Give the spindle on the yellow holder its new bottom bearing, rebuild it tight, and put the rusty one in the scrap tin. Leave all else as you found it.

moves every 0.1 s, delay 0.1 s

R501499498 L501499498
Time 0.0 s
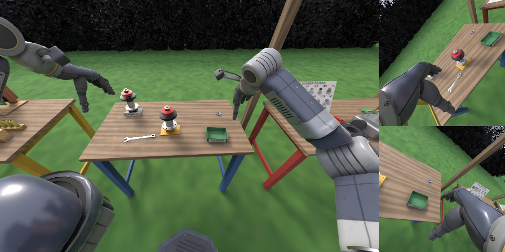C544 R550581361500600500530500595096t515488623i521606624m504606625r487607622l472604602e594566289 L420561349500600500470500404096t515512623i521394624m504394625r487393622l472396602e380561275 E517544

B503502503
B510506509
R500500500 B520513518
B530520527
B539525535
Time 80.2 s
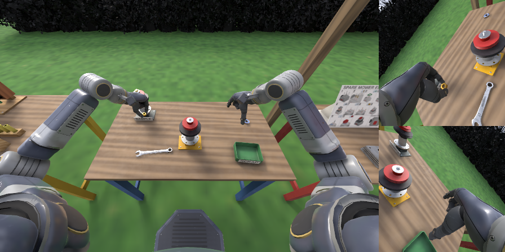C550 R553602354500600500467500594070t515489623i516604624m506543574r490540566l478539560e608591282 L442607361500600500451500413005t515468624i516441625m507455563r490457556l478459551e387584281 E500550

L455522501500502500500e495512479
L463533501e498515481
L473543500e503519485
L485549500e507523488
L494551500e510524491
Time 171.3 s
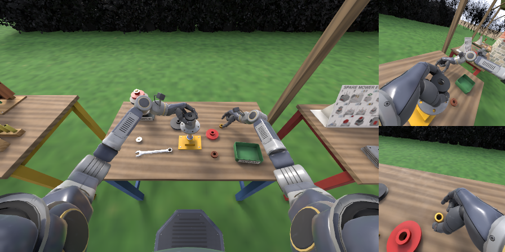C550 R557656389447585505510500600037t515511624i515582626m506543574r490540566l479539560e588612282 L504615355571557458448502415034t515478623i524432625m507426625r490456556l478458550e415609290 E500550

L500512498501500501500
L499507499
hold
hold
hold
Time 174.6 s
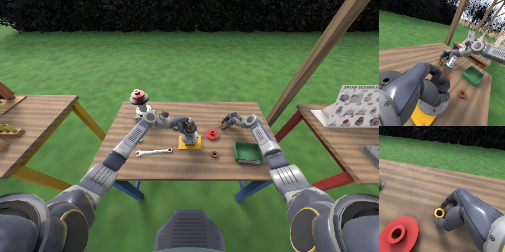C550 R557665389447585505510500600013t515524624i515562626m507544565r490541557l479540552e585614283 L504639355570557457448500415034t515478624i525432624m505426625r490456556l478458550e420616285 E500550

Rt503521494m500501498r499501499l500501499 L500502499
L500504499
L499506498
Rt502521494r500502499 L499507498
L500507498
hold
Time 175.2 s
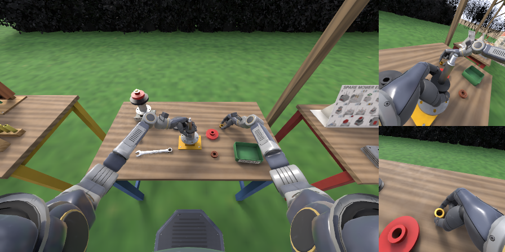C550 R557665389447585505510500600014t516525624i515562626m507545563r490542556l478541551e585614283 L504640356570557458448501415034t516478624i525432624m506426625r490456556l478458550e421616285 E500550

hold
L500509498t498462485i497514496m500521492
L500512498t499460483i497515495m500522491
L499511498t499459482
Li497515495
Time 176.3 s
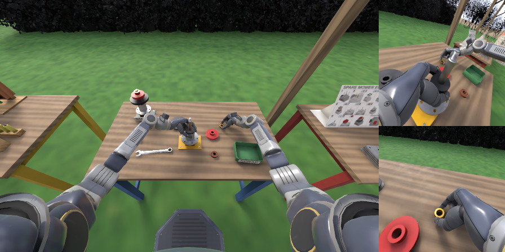C550 R557665390447585505510500600014t516525624i515562626m507545563r490543556l478541551e585613283 L504641356570557458448500415033t517477623i525433624m507426624r490456556l478458550e421617285 E500550

hold
R500485498 L500499498t498468489i498512496m499517494
R500470498e510493500 Lt499489498i499504499m500506499
R500456499e514490501 Lt500501500i500499500m500499500r500500501
R499449498e514488503 L498499500t500502500i500498500m500498500r500500501
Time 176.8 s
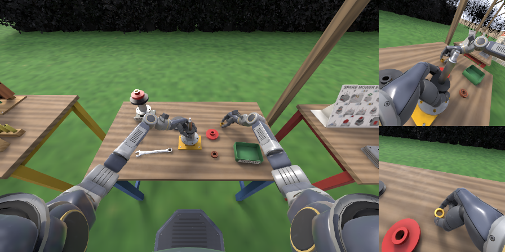C550 R557659389447585505510500600014t516525624i515562626m507545563r490543556l478541551e587613282 L504641355570557457448500415034t516478623i525432624m507426625r490456556l478458550e421617284 E500550

R497445498e512487505 L489495505t500502500i500497500m500497500r500500501
R494446496e511486506 L477490512t500503500i500497500m500497500r500500499
R486449492500498500500e509487506 L467487519t499512500i499487500m500489500r500502503l500502503
R478453488500495500500e507488506 L461485523t498514500i498486500m499485499r500501504l500501503
R470459484500489500500e504488509 L463486524i498487500m499489500r500503506l501502506
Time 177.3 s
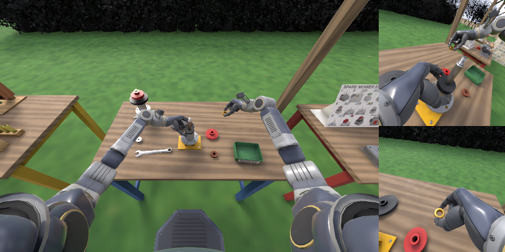C550 R554631388447585505509500600014t516525624i515562626m507545563r490543556l478541551e593606284 L496638360570557457448500415051t517487624i526422625m507418625r490456557l478459551e418614287 E500550

R466465481500484501500e501487511 L470488524500499501500t499504500i499495500m500499500r500501503l501501503
R463470478500482501500 L480493523502495505500t500499500r500502504l501502503
R460474476500483500500 L488496521503491509500i500502500r500501503l501501503
R457477475500483500500 L494499520504489511500r500501503l500500502
R457478475500483500500 L496500522505488512500m500501500r500500502l500500502e494490506
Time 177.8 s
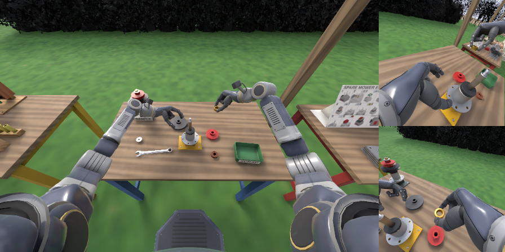C550 R535613377448585491482500598014t516525624i515562626m507545563r490543556l478541551e594601289 L483634373569562463454498411070t515496624i524411625m507411625r490460564l479462557e416606294 E500550

R460483477500485500500 L498502523504487513500
R464488480500487500500 L498503523504487513500l500500501
R470493482e493496508 L500504521505488512500
R474497483500498501500e495499504 L501504519505488512500
R475500484 L501505516504488512500
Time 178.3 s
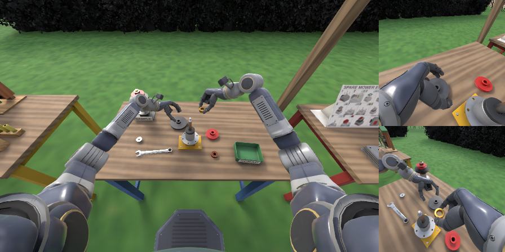C550 R515605365452585479459500591014t516525624i515562626m507545563r490543556l478541551e590598295 L481636387558579483476497403069t515495624i524412625m507411625r490460566l478462559e415600297 E500550

R475503484 L501509514504490510500
R478504486 L500519513503494506500
R482504489 L499528511501498502500
R490503493 L499530506
L500525501
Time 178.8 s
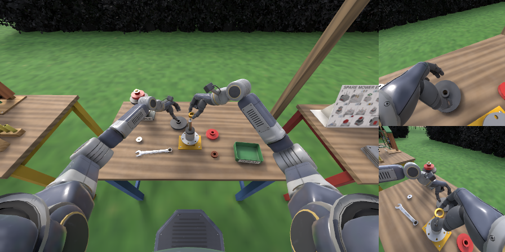C550 R503606358452585479459499591014t516525624i515562626m507545563r490543556l478541551e587600295 L481645396548588495490500400069t515495624i524412625m507412625r490460566l478461559e419599301 E500550

L500514498
hold
hold
R500499499
hold
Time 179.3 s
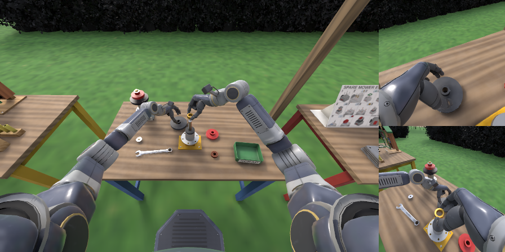C550 R502607358451585479459499591014t516525624i515562626m507545563r490543556l478541551e587601295 L481652396548588495490500400069t515495624i524412625m507412625r490460566l478461559e422601301 E500550

hold
L501499499
R500500499
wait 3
Li500499500m500501500
Lt500503501i498495501m499511498
Lt500510500i495488500m498533481
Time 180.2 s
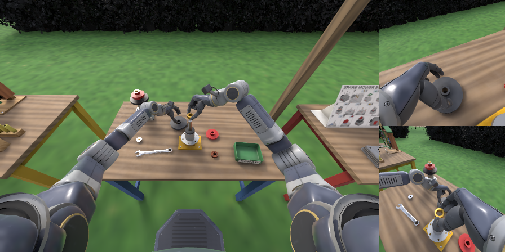C550 R502607358451585479459499591014t516525624i515562626m507545563r490543556l478541551e586601295 L481652396548588495490500400069t515496624i524411625m507412625r490460566l478461559e422601301 E500550

Lt500514500i493486499m499540463
Lt500513499i493489498m501528457
Lm501513472
Lm501504489
Lm500501494
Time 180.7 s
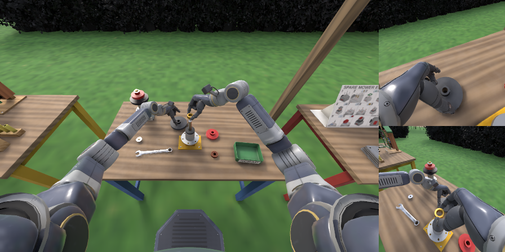C550 R502607358451585479459499591014t516525624i515562626m507545563r490543556l478541551e586601295 L481652396548588495490500400071t515511623i515395624m506456579r490460566l478461559e422601301 E500550

hold
Rt501521494 Lm500500497
hold
hold
hold
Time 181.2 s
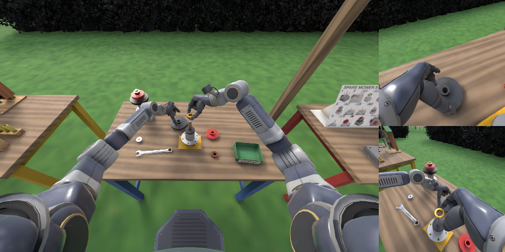C550 R502607358451585479459499591014t515525624i515562626m507545563r490543556l478541551e586601295 L481652396548588495490500400071t515512623i515395624m506456575r490460566l478461559e422601301 E500550

hold
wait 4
R500505499 Lt500490501i500504501
R500512499 Lt500483502i500512502
R500514499 Lt500484501i500512501
R500513499 Lt500488500i500507499
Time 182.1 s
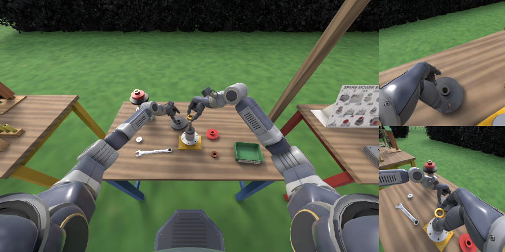C550 R502610358451585479459499591014t515525624i515562626m507545563r490543556l478541551e586602294 L481652396548588495490500400054t515500624i515406627m506457575r490460566l478461559e422601301 E500550

R500512499 Lt500495500i500503498
R500511499 Lt500497500i500506499
R500506499 Lt500486499i500510500m500500499r500500499
Lt500498500i500503500m500500499r500500501
Lt501489499i501512499r500500499
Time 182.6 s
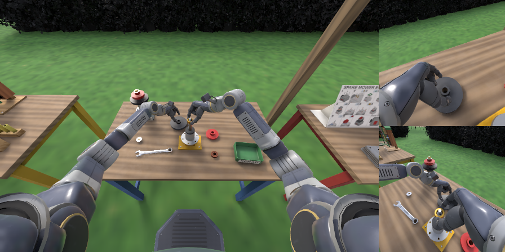C550 R502616358451585479459499591014t515525624i515562626m507545563r490543556l478541551e585605292 L481652396548588495490500400034t515486624i515417625m506456574r490460565l478461559e422601301 E500550

Lt500506500i500498500m500500501r500500501
Lm500500501
hold
Li500498500
hold
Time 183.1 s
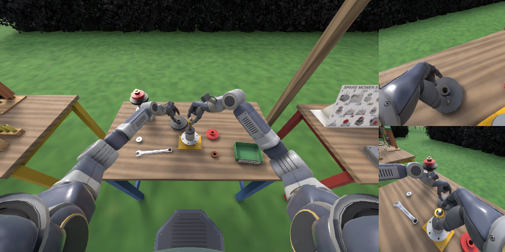C550 R502615358451585479459499591014t515525624i515562626m507545563r490543556l478541551e585605292 L481652396548588495490500400039t515490624i515416625m506457575r490460566l478461559e422601301 E500550

hold
R500512499e501502497 L500509499t500494500i500505500
R500525499 L500518499
R500531499 L500520499i500505500
R500529499 L500515499t500496500i500505500
R500523498 L500508499t500497500i500505500
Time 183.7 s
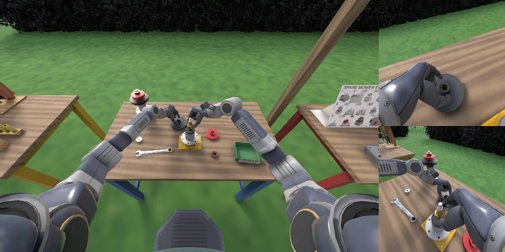C550 R501626358451585478459500591014t515525624i515562626m507545563r490543556l478541551e585609288 L481659397548588495490500400031t515485624i515421625m506457575r490460566l478461559e424603300 E500550

R500515499 Lt500497500i500505500
R500507499 L500499498t500496500i500505500
L500499498i500505500
Lt500496500i500505500
Lt500496500i500505500
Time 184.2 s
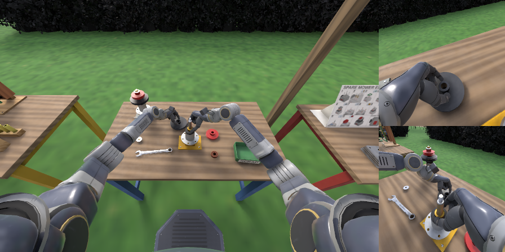C550 R502632358451585479459499591013t515525624i515562626m507545563r490543556l478541551e584612286 L481661397548588495490500400022t515480624i515428626m506457575r490460566l478461559e426604301 E500550

Li500506500
Lt500496500i500506500
Lt500496500i500501500
Lt500499500i500503499
Lt501488497i502515495m500500498r500500498l501499499
Lt502476492i504527490m500500497r500500497l501499497
Lt503468488i506534485m500500497
Lt503468488i506532486m500500497r500500497l501500497
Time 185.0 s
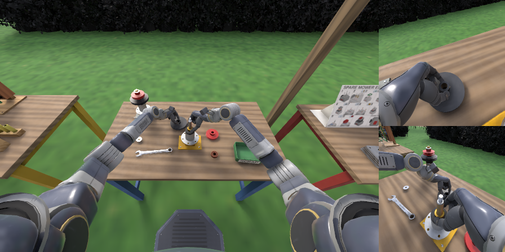C550 R502632358451585479459500591014t516525624i515562626m507545563r490543556l478541551e584612286 L481661397548588495490500400015t516475624i515435625m506456573r490460565l479461558e426603301 E500550

Rt501516496i502485495 L500497499i506532486m500500497r500500497
Rt501505499i501495499 L500486499t503468488m500500497r500500497l500500498e494493503
Rt500499500i500501500 L500472499m500500497r500500497l500500498
Rt500498500i500502500 L500457499
R501499498t499497500i499503500 L500447499m500500497r500499497l500499498
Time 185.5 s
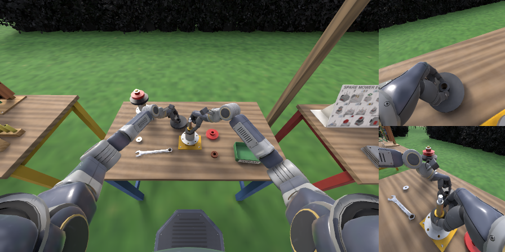C551 R502632358451585479459499591015t516524624i515563626m507545563r490543556l478541551e584612286 L481655396548588495490500400014t514475624i515435625m506456568r490460560l479460554e423601301 E500550

R511493503t499496500i499504500 L499443499e487479507
R523487509t499488500i500516499m500500502r500498503l500499502 L500444498m500500497r500499498l500499498e488477508
R533485514t499482500i500522499m500499507r500496505l501498505 L501445497e490477508
R537488514500500499500t500477500i501526500m499500507r500499505l500499504 L503446495m500499498r499499498l500499499e493478508
R536497513503500493500t500476499i500522500m499500506r500499503 L505446490500503500500e494479507
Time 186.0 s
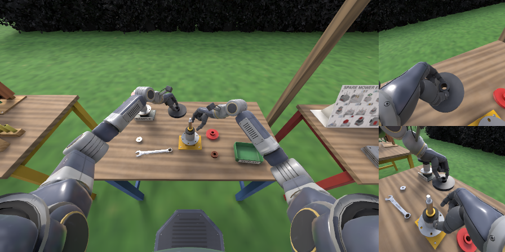C551 R510628362451585479459500591035t515512625i515579625m507544566r490541559l478540553e587609286 L481627396548588496490500400014t514475624i515435625m506456564r491459557l479459552e415591303 E500550

R532509510506500487500i500518498m500500505r500500502l500500502 L507449485500507500500e495480506
R530519508507500484500t500492499m500499504r500500502 L510458478500512499500e496484505
R528524508508500483500r500500502 L514469472500516499500
R525526507508500483500r500500502l501500502 L516479469500518500500
R520527505507500485500r500500502e503500496 L517486467500518500500
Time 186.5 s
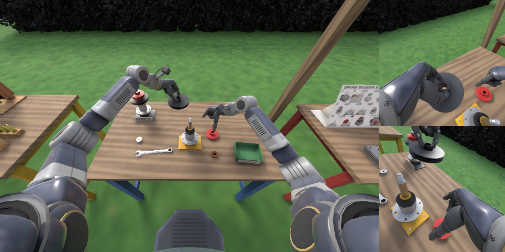C550 R529634368472595487459500591070t515488623i515602625m506543574r490541563l478540557e592606286 L486604387547588488474501403014t514475624i515435625m506455563r490458556l478458551e412583305 E500550

R515532503504500491500r500500502e500504494 L516492469499512500500
R511537502r500500502l500500501e496509493 L514496472499506500500t506468488m500500499r500499500
R506535501l500499501 L513499473
R502527499 L513500473
R499514498 L513502473
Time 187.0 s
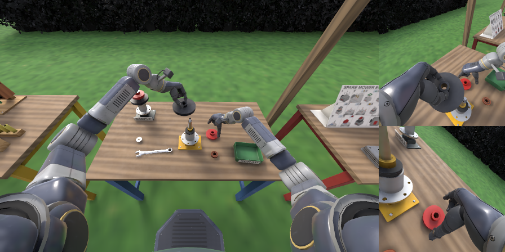C550 R537652371485599493459500591069t515488623i515602625m506543574r490540566l479539559e591610282 L494601371543588479457500410014t515475624i515435625m506455563r490457556l478458551e410584304 E500550

L512503474e496505495
R500499499 L511502477e496504496
L509501481e498504497
L505500489e500502499
L501499496
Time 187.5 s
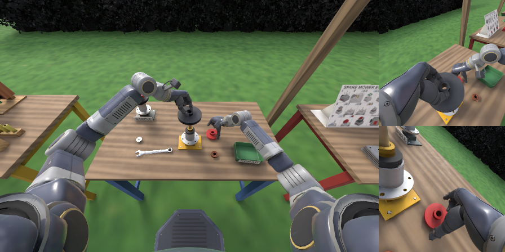C550 R537656371486599493459500591069t515488623i515602625m506543574r490540566l478539560e591611281 L500602358544588479457500410014t515475624i515435625m506455562r490457556l478458551e408588301 E500550

hold
hold
hold
hold
hold
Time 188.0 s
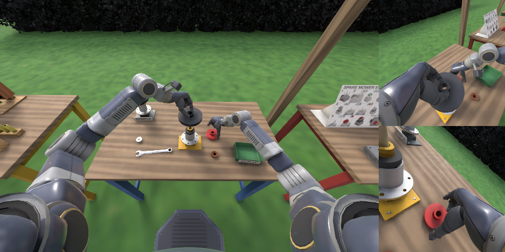C550 R537656371486599493459500591069t515488623i515602625m506543574r490540566l478539560e591611281 L501603357543588479457500410014t515475624i515435625m506455562r490457556l478458551e408588301 E500550

hold
hold
hold
hold
hold
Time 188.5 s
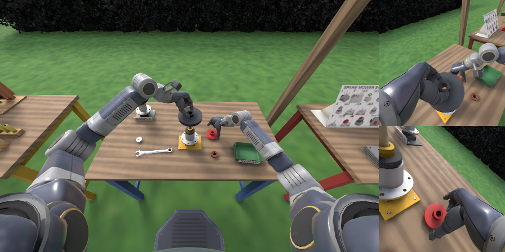C550 R537656371486599493459500591069t515488623i515602625m506543574r490540566l478539560e591611281 L501603357543588479457500410014t515475624i515435625m506455562r490457556l478458551e408588301 E500550

hold
hold
L500504499
L500510500
L500512499
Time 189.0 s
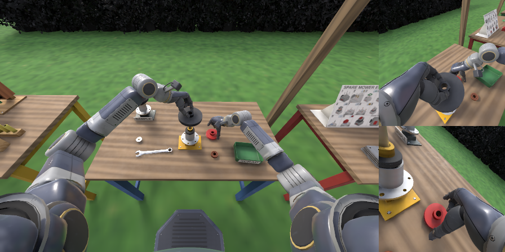C550 R537656371485599493459500591069t515488623i515602625m506543574r490540566l478539560e591611281 L501604358543588479457500410014t515475624i515435625m506455562r490457556l478458551e408588301 E500550

L499511499
L499511499
L500510499
L500505498
hold
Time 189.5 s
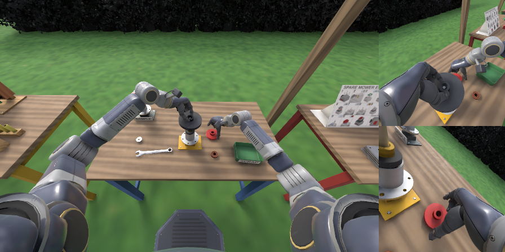C550 R537656371486599493459500591069t515488623i515602625m506543574r490540566l478539560e591611281 L501611358543588479457500410014t515475624i515435625m506455562r490457556l478458551e408592299 E500550

hold
hold
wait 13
Lt505467487i505531487
hold
hold
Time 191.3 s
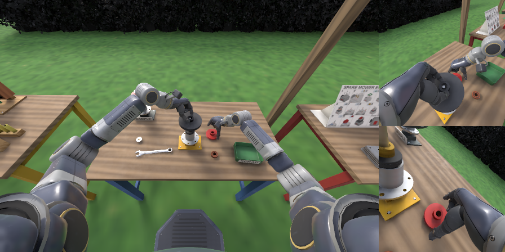C550 R537656371486599493459500591069t515488623i515602625m506543574r490540566l478539560e591611281 L501611358543588479457500410014t515475624i516435625m506455562r490457556l478458551e408593299 E500550

Li504532485
hold
hold
hold
R500508500t500507501i500497500 L500509499e499503498
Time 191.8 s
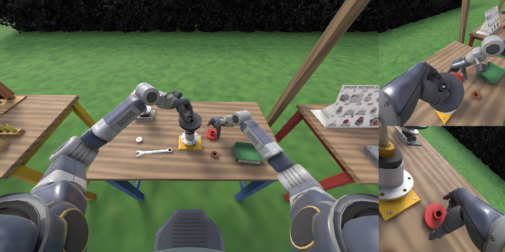C550 R537656371486599493459500591069t515488623i515602625m506543574r490540566l478539560e591611281 L501611358543588479457500410014t515474624i516435626m506455562r490457556l478458551e408593299 E500550

R500517501t500516501i500488500 L500519499e500508495
R500519501t500515501i500489500 L499523499e501512493
R501515500t500512500i500493499 L500522499e502512493
R501509499t499500500i500491500 L500517499e502509495
Rt500507501i501494501 L501511499e501505497
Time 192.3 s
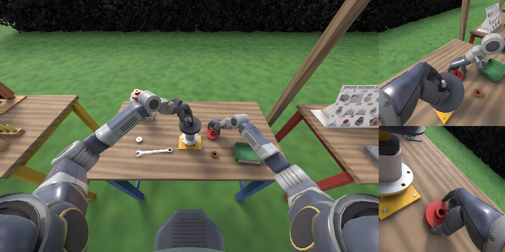C550 R537663372486599493459500591052t515500624i515591625m506543574r490540566l478539560e589612281 L501621358544587479457500410014t515474624i515435625m506455562r490457556l478458551e409597296 E500550

Rt501511501i501489501m500500498r500500498l500501498
Rt501515501m500500497r500500497l501500497
Ri500489500m500500497l501500497
Rt500515500i500487500m500500497r500500497l501500498
Rt500516500i500485500m500500497r500500497l500501498 L500499499
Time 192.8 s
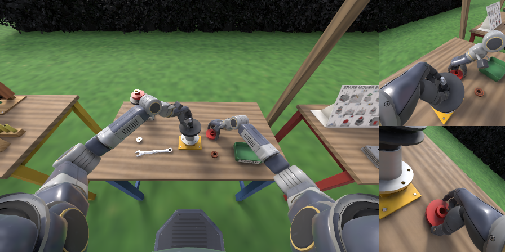C550 R537664372485599493459500591051t515501624i515590626m506543571r490540563l479539557e589613281 L501624358544588479457500410014t515474624i515435625m506455562r490457556l478458551e409598295 E500550

Rt500517500i501484500m500500497
Rt500518500i501483500m500500497r500501498l500501498
Rt500519500i501481500m500501498
Rt501521500i502480500m500501498r500501498
hold
R500498499t501523499i502478499m500500499r499501498l500501499 L501500499t504475492i504524491
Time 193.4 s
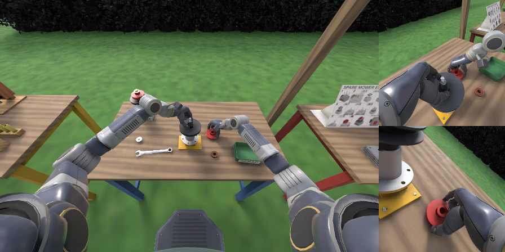C550 R537664372485599493459500591050t515502624i515590625m506544566r490541560l479540554e589613281 L501624358543588479457500410014t516474624i516435625m506455562r490457556l478458551e409598295 E500550

R500486499t501524499i501476499m500500499 Lt501491498i501509498
R500472499t501525499i501475499l500501498 Lt500501500i500499500
R501457499t501526498i501474498m500500498r500501499 L501500498t500502500i499498500
R501448499t501527498i502473498r500501499e512482511 L498499499t500502500i500497500
R500443499t501528498i502472498r500501499e512478514 L487496504t500503500i500496500
